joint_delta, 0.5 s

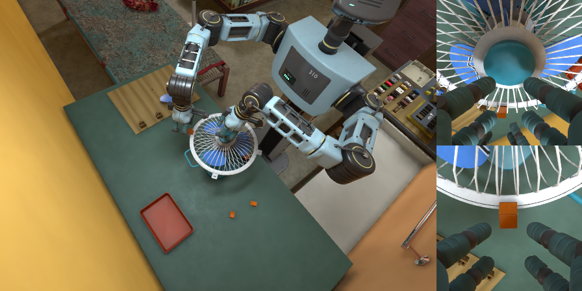R joints 98 24 -93 68 96 -92 6, 570 -128 253, 0 0 -100, 78 63 0, 31, tips 18 -24 131, 19 24 131, -19 23 131, -19 -23 131. L joints 101 25 -86 100 92 -81 -58, 475 -10 303, 22 -22 -95, 71 71 0, 24, tips 18 20 131, 19 -20 131, -19 -20 131, -19 20 131. Torso joints 716. Base. Camera 781 246 971, -34 -29 -89, -80 59 11

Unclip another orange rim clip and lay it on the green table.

R471502493504482527501501t500500500i500500501m500500500r500500500 L477504483510474522506501t500500500i500500500m500500500r500500500 B500500500
